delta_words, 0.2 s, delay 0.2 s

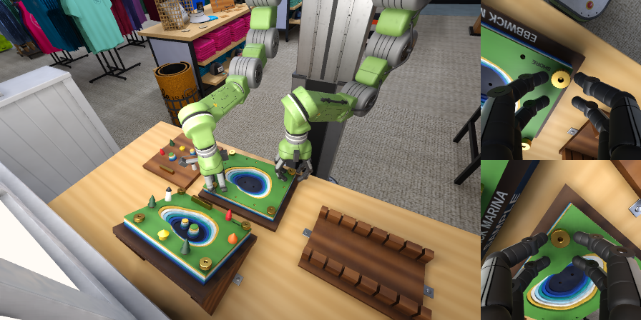R -127 552 443, 4 100 0, -15 0 99, 31, tips 18 -24 146, 18 24 147, -18 23 146, -18 -23 147. L 116 552 463, -1 100 -3, 100 1 -9, 31, tips 18 24 147, 18 -24 147, -18 -23 146, -18 23 146. Base. Camera 622, -7 71 70, 100 10 0

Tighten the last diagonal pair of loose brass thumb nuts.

R left 9 away 12 ccw 53 open 1i500500500m500500500r500500500 L right 14 down 1 away 5 ccw 52 tipright 1 close 1t500500499i500501499m500500500r500500500 B500500500
